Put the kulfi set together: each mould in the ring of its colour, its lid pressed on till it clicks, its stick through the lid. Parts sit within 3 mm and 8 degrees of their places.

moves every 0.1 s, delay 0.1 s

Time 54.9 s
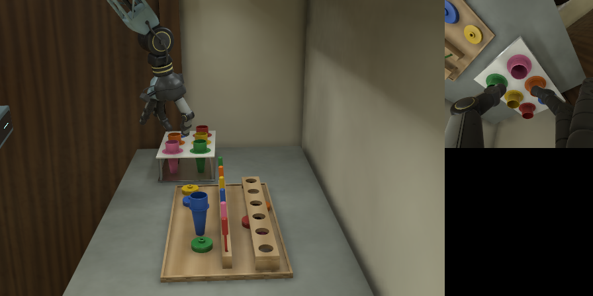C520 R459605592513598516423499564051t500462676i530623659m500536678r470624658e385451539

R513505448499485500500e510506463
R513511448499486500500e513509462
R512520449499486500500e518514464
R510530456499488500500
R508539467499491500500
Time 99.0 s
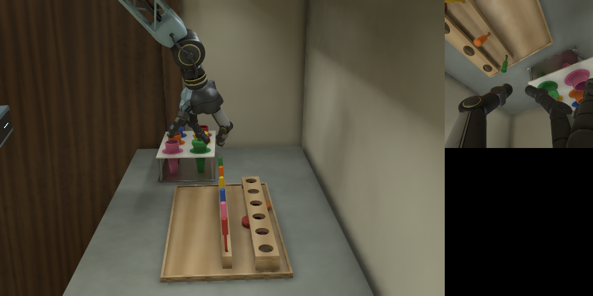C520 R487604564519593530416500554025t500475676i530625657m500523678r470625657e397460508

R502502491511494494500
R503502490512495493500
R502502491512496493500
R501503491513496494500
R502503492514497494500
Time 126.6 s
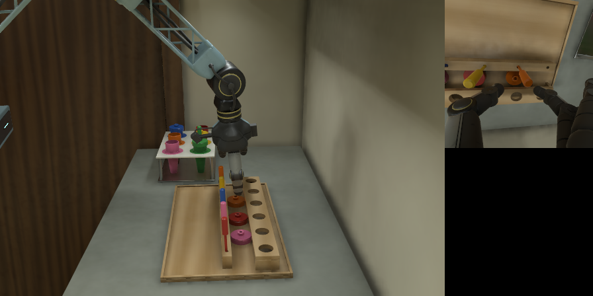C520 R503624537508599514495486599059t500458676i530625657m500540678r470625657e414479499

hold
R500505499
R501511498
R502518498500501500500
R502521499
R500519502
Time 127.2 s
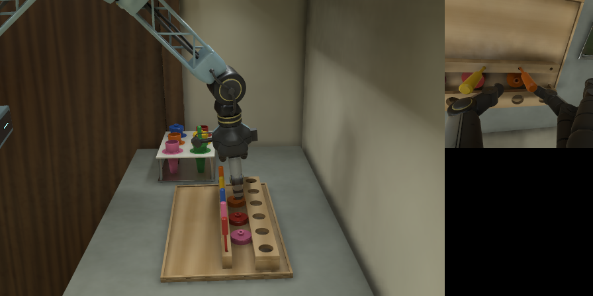C520 R503628536508599514495486599059t500458676i530625657m500540678r470625657e416482499

R499514505
R499509509498500500500
R499505511495500500500t500502500m500499500
R498504513492500500500t500501500m500499500
R497504513491500499500t500503500i500498502m500495500r500498502
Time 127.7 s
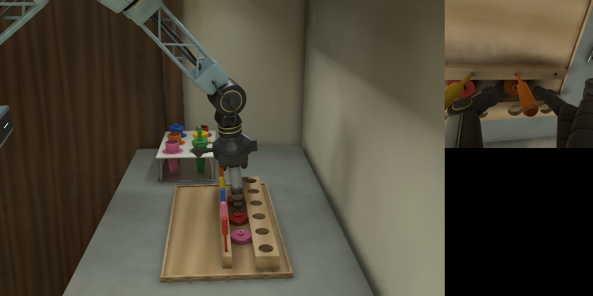C520 R503635539508599512496489599059t500458676i530625657m500540678r470625657e420485503

R497504510492500499500t500501500i500500499m500499500r500501500
R498503507494500500500i500500499
Rt500504499i500499500m500495499r500498501
Rt500507499i500496504m500490498r500494505
Ri500494505r500491507
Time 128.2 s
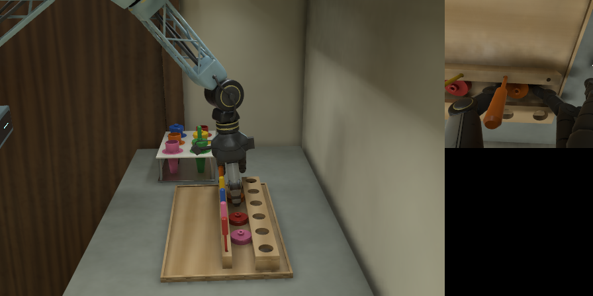C520 R502636543509600500496500600054t500460676i530623657m500537678r470624658e421483517

Rt500500501i500502499m500501501r500505495
Rt500500501m500500501r500509492
Rt500503500i500500501m500495500r500509493
Rt500506499i500493506m500491499r500501500
Ri500492507r500495504
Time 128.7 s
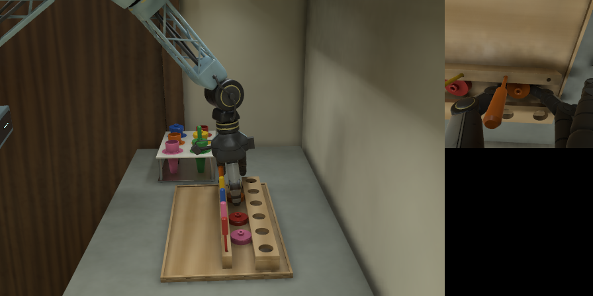C520 R502636543509600500496500600045t500463676i530624658m500532678r470619662e421483517

Rt500507498i500492506m500492498r500492506
Rt500507499i500492506r500492506
Ri500493505m500492498r500493505
Ri500497502r500494504
hold
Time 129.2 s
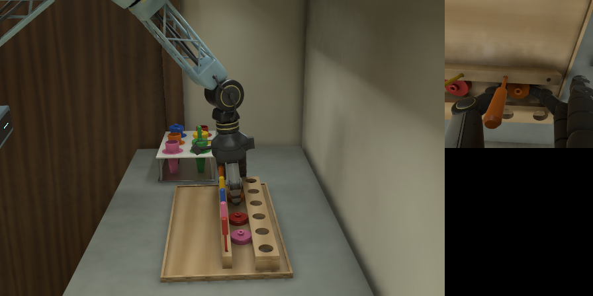C520 R502636543509600500496500600043t500465676i530608670m500530678r470610669e421483517

R501499500500500502500
R502498500500500505500r500497501
R503498500500500509500
R505497500500500513500r500497502
R506496500499500516500r500494503
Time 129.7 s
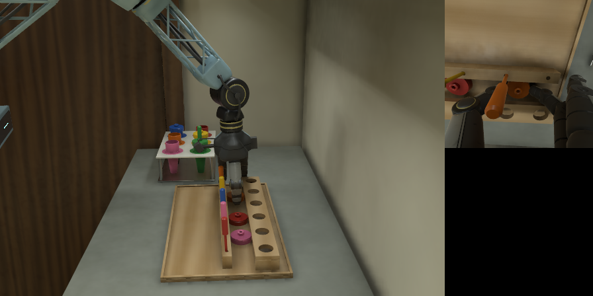C520 R502636543502600500496500600043t500465676i530605672m500531678r470604672e422486516

R506496500499500517500
R504497501500500516500r500497501
R503497500500500516500r500497501
R503497500499500517500
R503497500499500517500r500496502
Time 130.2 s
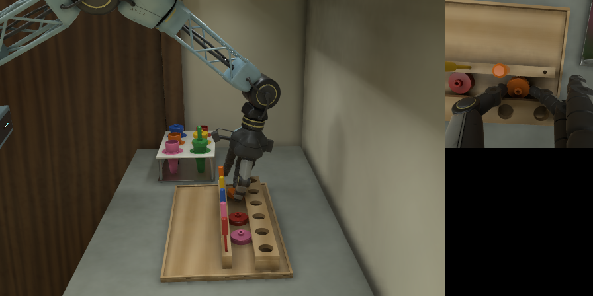C520 R504633543475597499496500600043t500465676i530605672m500531678r470598675e431500515

R502497501499500515500
R499496500500500513500
R497495500500500509500
R496494499499500506500
R494490500499500502500
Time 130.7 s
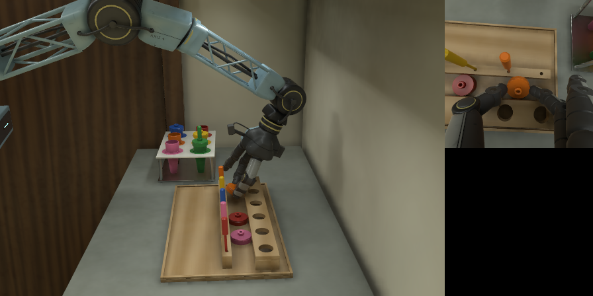C520 R504631543453588498495499600043t500465676i530605672m500531678r470595677e438515519

R493486500500501498500
R494480500500500494500
R494474500500500491500
R495465503500499489500e475453487
R493456505501498487500
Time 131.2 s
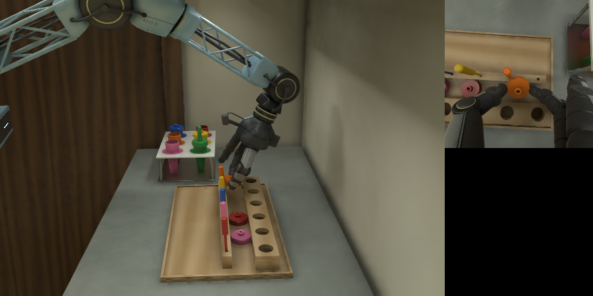C520 R501623543457590498496500600043t500465676i530605672m500531678r470594677e433504518

R491453510501496485500
R487456517501495485500
R482462525502492486500
R478469530502490486500
R474477535502488487500
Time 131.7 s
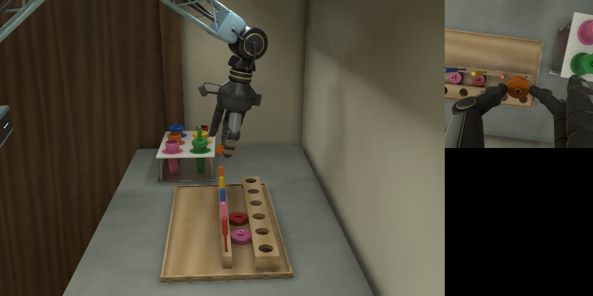C520 R496602550481598498488500599043t500465676i530605672m500531678r470594677e415476515

R471485541503487488500
R470491543503486490500
R469494543503485491500
R469495544504485491500
R469496544505485491500
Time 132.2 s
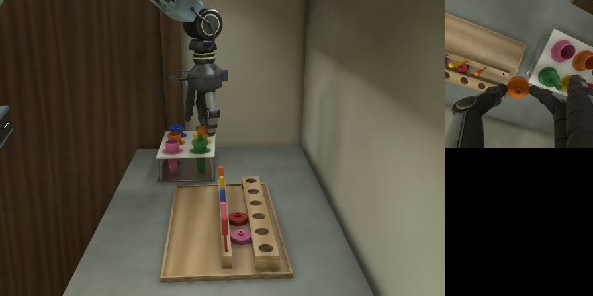C520 R481595570502600500465501594043t500465676i530605672m500531678r470594677e398459521

R469496543505485491500
R469496544505485491500
R468498546506485492500
R468500546506484494500
R470506543504485497500
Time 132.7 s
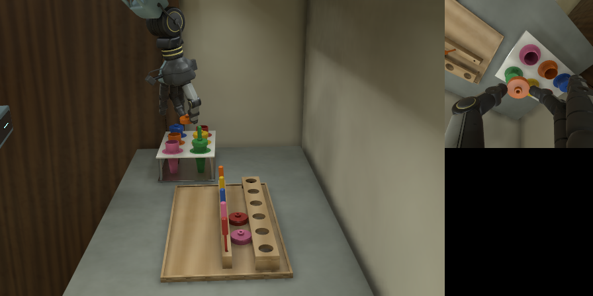C520 R465593593517598511441501581043t500465676i530605672m500531678r470594677e387451526

R474514541501486500500
R482522531497490504500
R492527517493495507500
R498524506492498508500
R500517502494500506500
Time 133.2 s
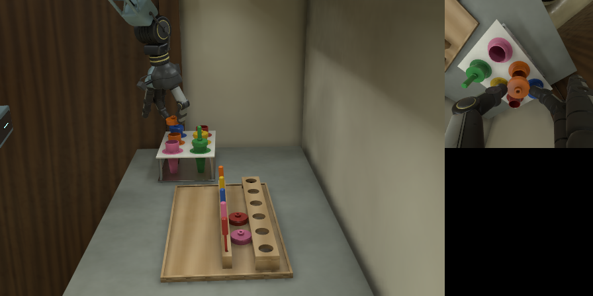C520 R454601610512598513426500568043t500465676i530605672m500531678r470594677e392455534

R500508501497500503500
R500504500
R500502499499500501500
hold
hold
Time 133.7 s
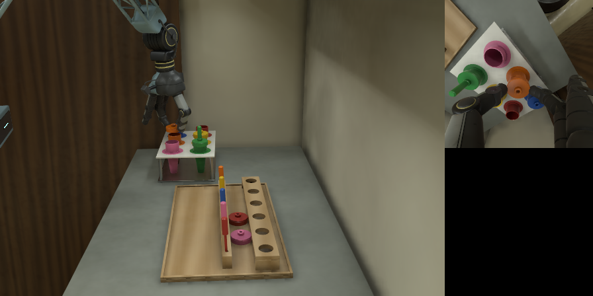C520 R454606610506600507426500567043t500465676i530605672m500531678r470594677e398459537

R500500500
R501504500
R502508500
R501511500
R500510500
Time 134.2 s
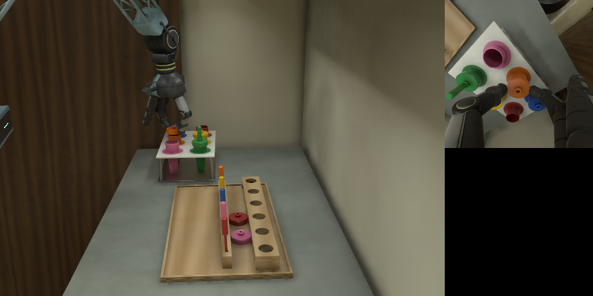C520 R454608610506600506426500567043t500465676i530605672m500531678r470594677e399460538

R499509500
R500508500
hold
hold
hold
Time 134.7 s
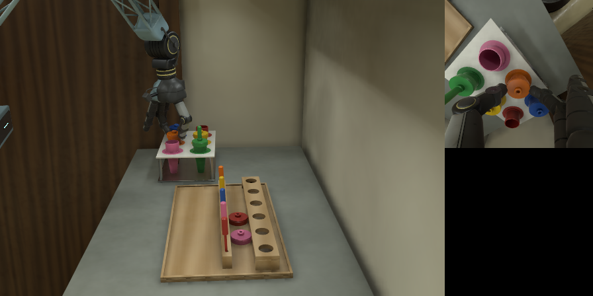C520 R454612610506600506426500567043t500465676i530605672m500531678r470594677e401462539

hold
R500502500t500512497i500505496m500482495r500505497
R500505500t500521494i500506496m500469489r500506497
R500507500t500526491i500505497m500462484r500503498
R500508499i500503498r500499500
R500510499t500526491m500462484r500497501
R500512499r500497501
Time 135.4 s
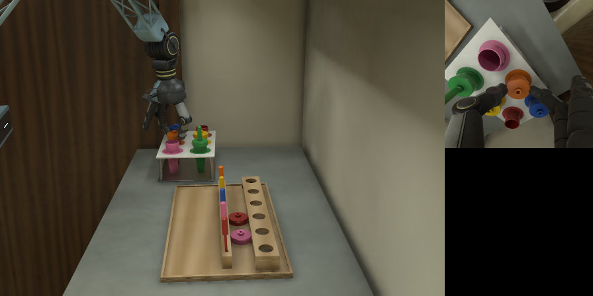C520 R454613610506600507426500567040t500466675i530609670m500530677r470598675e401463539

R500514499i500499501m500462485r500498501
R500500500500500500500
hold
hold
hold
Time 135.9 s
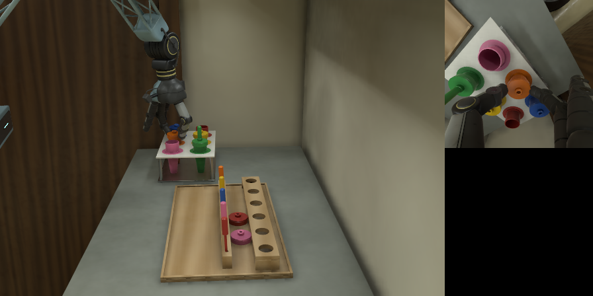C520 R454613610506600507426500567041t500467675i530607671m500530677r470595676e401462539

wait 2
R499501499t500516496m500475492
R499500499t500503499i500501500m500495499
Rt500499500m500500501
Rm500501500
Rt500499500i500500501
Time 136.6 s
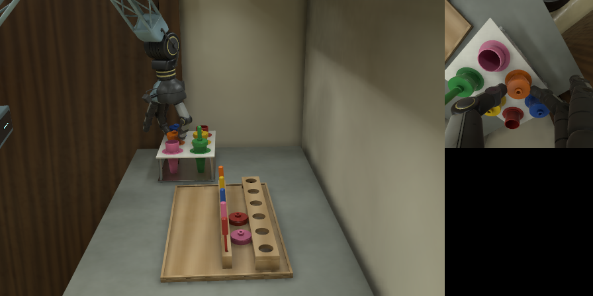C520 R454613610506600507426500567044t500465675i530606671m500532678r470595676e401462539

Ri500498502m500500499
Rt500497500i500499501m500503500
Rt500496500m500504500
hold
Rt500498500i500508494m500503500r500511495
Ri500507495r500520489
R500495500i500513490r500520488
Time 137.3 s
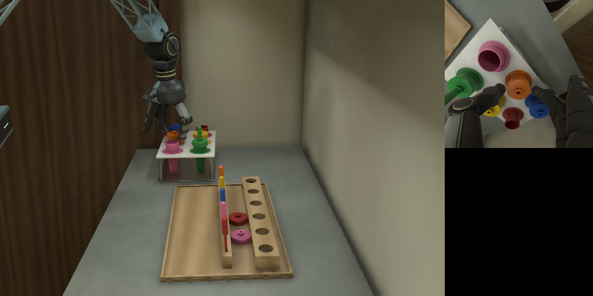C520 R454613610506600507426500567053t500461675i530606672m500537678r470597675e401462539

R501489499t500499501i500512491r500516489
R506482488501504499500r500511491
R512479474502509499500i500514488r500507494
R518479462503513498500i500512490r500504496
R521483456503516497500r500503498
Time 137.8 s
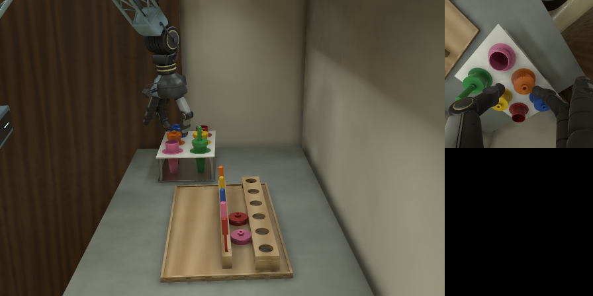C520 R457607606508599507430500571055t500460676i530615665m500538678r470622659e397459535

R523487453502517496500i500505496
R523490452502517496500i500502498
R523491451502517496500
R523492452502517495500t500501500
R523492453502517495500t500504500m500497501
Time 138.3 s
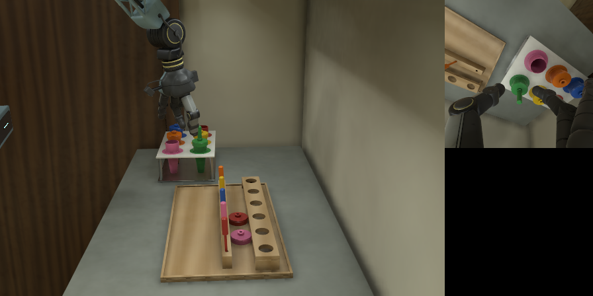C520 R468600582516598509454500589055t500459676i530624657m500538678r470625657e390453526

R523492453501517495500t500508500m500493501
R523493453501517495500t500511500m500490500
R523495452501517495500t500512500m500489500
R523498452500517495500t500504499i500499501m500493498r500499501
R523503453500516495500t500501500i500500499m500499500r500500499
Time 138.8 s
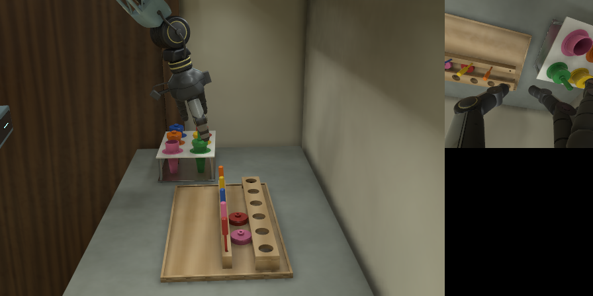C520 R481597558526596505483499598036t500469676i530625657m500528678r470625657e386450521

R521513459499515495500t500502500i500500499m500498500r500500499
R517524464499513496500t500505499i500499500m500493499r500499500
R511527477499509497500t500501500i500501500m500501500r500501499
R505522489t500502500i500501500m500499500r500501500
R501513498t500506498i500498502m500491497r500500501
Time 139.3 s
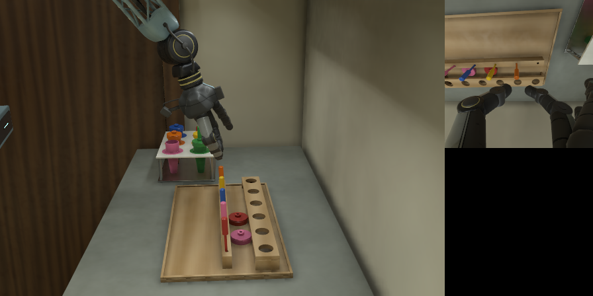C520 R491604539533594498507499600025t500474675i530624657m500522677r470624657e391454522

Rt500499500i500498501m500501500r500499501
Rt500501500i500501499m500499500r500499501
R499500500t500499501i500503497m500504502r500500499
Rt500499501i500505495m500502501r500502498
R499506500499500500500t500502501m500498501
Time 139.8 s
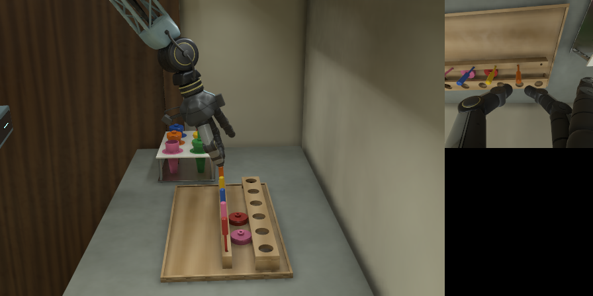C520 R492607538534594497508500600023t500475675i530620661m500522677r470623659e393455523

R499513500497500500500t500504500m500496500
R499518501497500500500t500505500
R500519501498500500500t500505500m500495500
R500513499t500505500m500496500
R500506499t500505500m500496500
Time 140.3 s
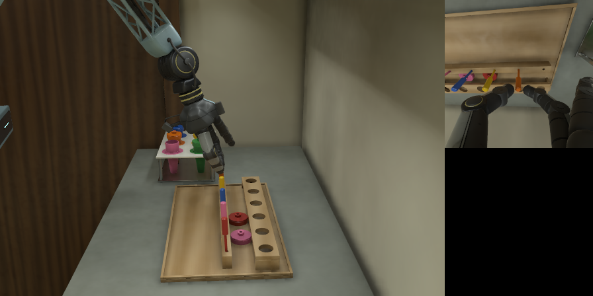C520 R491614538534594495508503600016t500479676i530619662m500518678r470621660e397458529

Rt500505500m500495500
Rt500501500m500499500
Rt500502499i500504496m500495498r500502498
R500495500t500505497i500501500m500490495r500498501
R500489500t500507497i500496503m500488495r500494505
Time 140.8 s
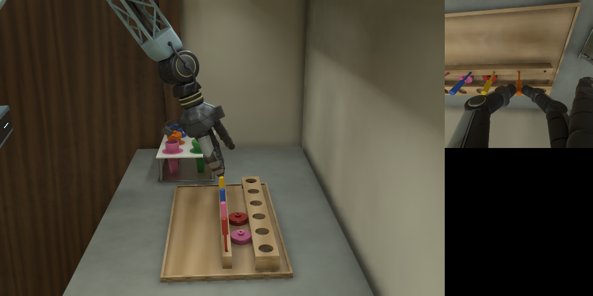C520 R491615538534594494508503600010t500482676i530619662m500515678r470621660e398459529

R500479500i500494505m500490496r500493506
R500472500t500507497i500492506m500489496r500494504
R498468505500499500500i500492506r500495503
R494470513500497501500i500493504r500495503
R488474525500494501500t500507498r500493504
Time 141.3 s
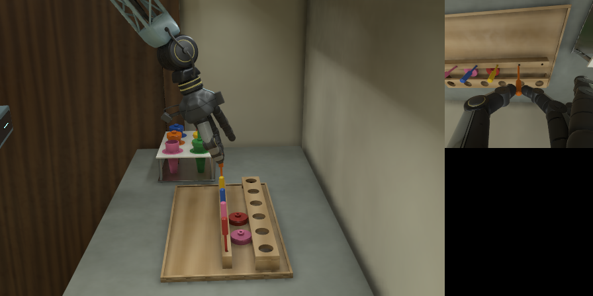C520 R491604538534594494507503600008t500483675i530611668m500514677r470610669e391454526

R483477537500491501500i500498501r500492504
R479480544501490501500i500494503r500493504
R479481547501489501500i500493504r500494503
R479484547501488501500r500494503
R478485548501488502500i500495502r500496502
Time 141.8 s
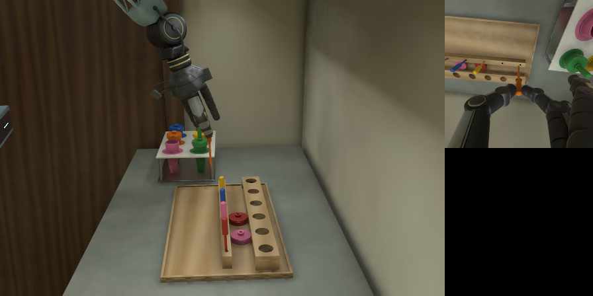C520 R482593557534594500492503600008t500483676i530602673m500514678r470600674e381447528

R478486549501488502500r500496501
R478487548501488502500i500497501
R479487548501488501500i500497501
R479486548501488501500
R478487548501488502500
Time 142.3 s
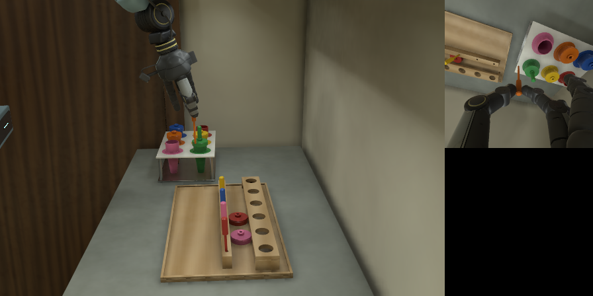C520 R471585581531595508471502596008t500483676i530596675m500514678r470594676e374444531

R478488548500488502500
R479489547500489502500
R480491545501490501500
R485495534501492501500
R491500521501494501500
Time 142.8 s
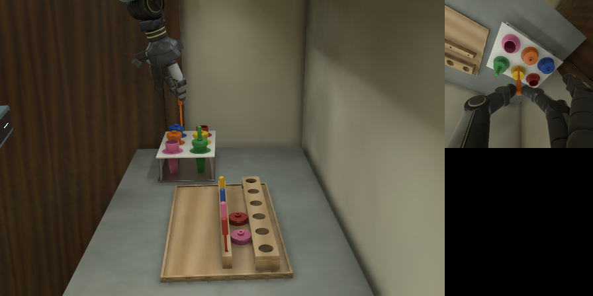C520 R459579605527595513452501588008t500483676i530595676m500514678r470594676e371443535

R496502510
R498502504
R499501502
hold
hold
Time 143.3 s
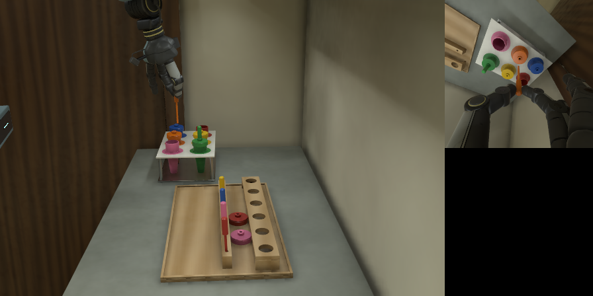C520 R456580611525596515448500585008t500483676i530595676m500514678r470594676e373444536

hold
R494507498500499500500
R490515496
R491515496
R497510498
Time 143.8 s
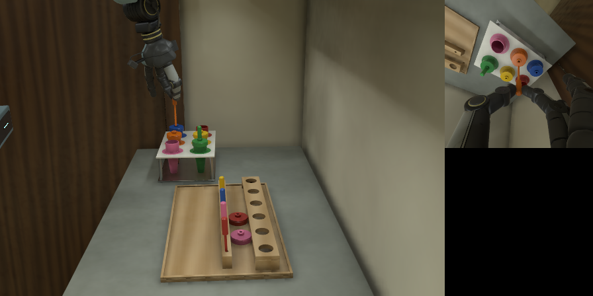C520 R454583611525596516447500585008t500483676i530595676m500514678r470594676e373444537

R500507499
R500506500
R500506500
R500505500
hold
